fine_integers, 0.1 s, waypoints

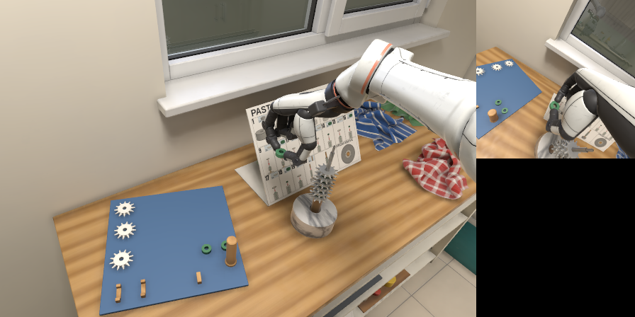R 655 -107 261, -2 12 -99, 96 26 1, 9, tips 25 44 154, 25 85 156, 9 64 89, -14 61 80, -31 60 72. Base. Camera 165 193 725, 71 -28 -65, -33 -94 4
65537,-10726,26115,-18519,-24261,-1249,907,2474,4415,15412,2520,8534,15623,914,6372,8875,-1424,6083,7973,-3144,5970,7204,0,0,0

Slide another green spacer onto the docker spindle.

64929,-14818,28910,-19623,-23406,-1159,0,2495,4705,15317,2609,8218,15448,916,6333,8896,-1456,6047,7995,-3034,5871,7252,33,77,-2
